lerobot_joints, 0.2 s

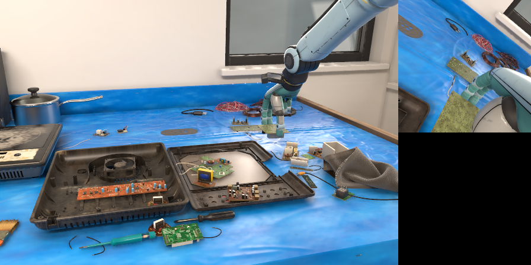R joints -46 20 10 93 -9 20 12, 770 543 70, 0 0 -100, 76 66 0, 87, tips 18 4 148, 28 109 149, 7 109 149, -11 49 68, -26 49 61. Camera -271 200 405, 81 49 -32, 51 -86 0
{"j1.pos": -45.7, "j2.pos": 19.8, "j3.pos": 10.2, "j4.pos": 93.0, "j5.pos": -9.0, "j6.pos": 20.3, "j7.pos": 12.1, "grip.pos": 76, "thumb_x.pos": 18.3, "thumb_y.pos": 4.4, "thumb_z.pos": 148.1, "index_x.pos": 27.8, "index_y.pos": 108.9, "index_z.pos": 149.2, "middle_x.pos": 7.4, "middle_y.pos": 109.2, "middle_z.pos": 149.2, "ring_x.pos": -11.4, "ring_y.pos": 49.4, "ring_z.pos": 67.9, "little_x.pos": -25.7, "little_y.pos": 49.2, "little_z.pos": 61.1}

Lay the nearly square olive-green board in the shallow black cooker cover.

{"j1.pos": -45.7, "j2.pos": 19.8, "j3.pos": 10.2, "j4.pos": 93.0, "j5.pos": -8.9, "j6.pos": 20.3, "j7.pos": 12.1, "grip.pos": 63, "thumb_x.pos": 18.2, "thumb_y.pos": 15.7, "thumb_z.pos": 148.7, "index_x.pos": 28.1, "index_y.pos": 103.8, "index_z.pos": 150.0, "middle_x.pos": 7.4, "middle_y.pos": 105.0, "middle_z.pos": 149.1, "ring_x.pos": -12.4, "ring_y.pos": 50.2, "ring_z.pos": 66.3, "little_x.pos": -25.5, "little_y.pos": 49.6, "little_z.pos": 60.7}
